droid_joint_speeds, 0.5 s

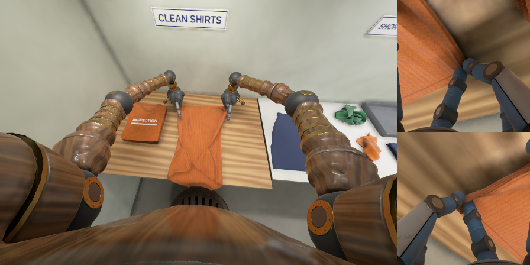R joints 22 72 -103 56 79 -67 -55, 837 -164 864, 5 -1 -100, -6 100 -1, 0, tips 0 -11 182, 116 0 177, 2 7 182, -115 0 177. L joints 26 66 -92 47 78 -69 -54, 847 238 836, 2 -9 -100, -24 97 -9, 0, tips 0 12 182, 129 0 171, 0 -6 182, -116 0 177. Torso joints 471. Base. Head 5 60. Camera 107 6 1698, 49 4 -87, 9 -100 0

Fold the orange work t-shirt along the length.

[-0.17, 0.03, 0.04, -0.09, -0.03, -0.09, 0.12, 1.00, 0.000, 0.000, 0.000, 0.000, 0.000, 0.000, 0.000, 0.000, 0.000, 0.000, 0.000, 0.000, 0.00, 0.00, 0.00, 0.00, 0.00, 0.00, 0.00, 1.00, 0.000, 0.000, 0.000, 0.000, 0.000, 0.000, 0.000, 0.000, 0.000, 0.000, 0.000, 0.000, 0.000, 0.000, 0.000, 0.000, 0.00, 0.00]
